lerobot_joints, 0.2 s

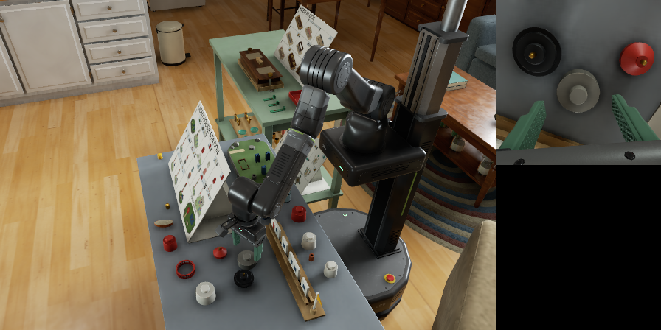R joints -33 62 70 0 48 5, 591 269 803, 0 0 -100, 47 -88 0, 74. Torso joints 484. Base. Camera 815 984 1739, -24 -74 -63, -95 31 -1
{"j1.pos": -33.1, "j2.pos": 62.5, "j3.pos": 69.9, "j4.pos": 0.1, "j5.pos": 47.7, "j6.pos": 5.2, "grip.pos": 67, "t1.pos": 484.3, "forward.pos": 0.0, "left.pos": 0.0, "turn_left.pos": 0.0}

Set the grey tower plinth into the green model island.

{"j1.pos": -33.0, "j2.pos": 63.2, "j3.pos": 69.7, "j4.pos": 0.1, "j5.pos": 47.2, "j6.pos": 5.2, "grip.pos": 67, "t1.pos": 484.2, "forward.pos": 0.0, "left.pos": 0.1, "turn_left.pos": 0.0}
